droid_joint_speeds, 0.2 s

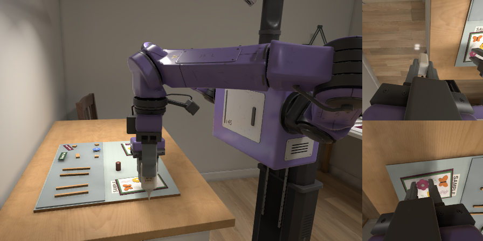R joints 119 23 58 111 -49 -75 10, 423 -48 890, 0 0 -100, 100 -7 0, 29. L joints 125 42 65 102 -33 -104 64, 490 171 1022, 0 0 -100, -36 -93 0, 23. Torso joints 703. Base. Camera 664 687 1268, -41 -88 -25, -91 42 4

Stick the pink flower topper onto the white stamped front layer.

[-0.04, 0.07, -0.05, 0.04, -0.09, 0.04, -0.07, 0.72, 0.00, 0.00, 0.00, 0.00, 0.00, 0.00, 0.00, 1.00, 0.000, 0.000, 0.000, 0.00]
